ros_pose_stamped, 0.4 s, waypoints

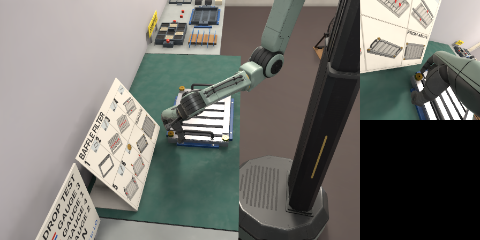R 483 280 53, 0 0 -100, 75 -66 0, 44, tips 18 13 145, 19 100 146, 8 52 88, -13 49 79. Base. Camera 160 1151 976, 23 -70 -67, -96 -26 -6
pose: {position: {x: 0.4825, y: 0.2804, z: 0.0534}, orientation: {x: -0.912, y: -0.411, z: -0.002, w: 0.001}}
gripper: {position: 0.0444}
thumb: {thumb_x: 0.0184, thumb_y: 0.0126, thumb_z: 0.1451}
index: {index_x: 0.0192, index_y: 0.0997, index_z: 0.1458}
middle: {middle_x: 0.0077, middle_y: 0.0524, middle_z: 0.0884}
ring: {ring_x: -0.0133, ring_y: 0.0490, ring_z: 0.0786}
base: {forward: 0.0000, left: 0.0000, turn_left: 0.000}

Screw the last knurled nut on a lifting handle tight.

pose: {position: {x: 0.4757, y: 0.2871, z: 0.0530}, orientation: {x: -0.903, y: -0.431, z: -0.002, w: 0.001}}
gripper: {position: 0.0468}
thumb: {thumb_x: 0.0218, thumb_y: 0.0108, thumb_z: 0.1485}
index: {index_x: 0.0195, index_y: 0.1009, index_z: 0.1494}
middle: {middle_x: 0.0077, middle_y: 0.0523, middle_z: 0.0888}
ring: {ring_x: -0.0134, ring_y: 0.0491, ring_z: 0.0789}
